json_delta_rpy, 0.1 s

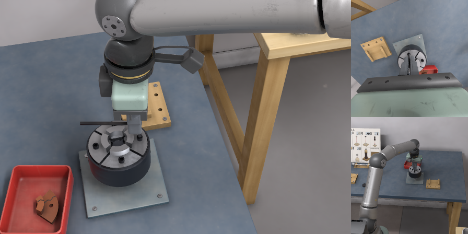R 573 -250 144, 1 1 -100, 23 97 1, 4. Camera 638 256 768, -16 -62 -77, -97 24 1

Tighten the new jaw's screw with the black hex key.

{"arm": {"position": {"x": -0.4, "y": 1.1, "z": -0.3}, "rotation": {"roll": 0.0, "pitch": 0.0, "yaw": 12.1}, "grip": 0.00}}
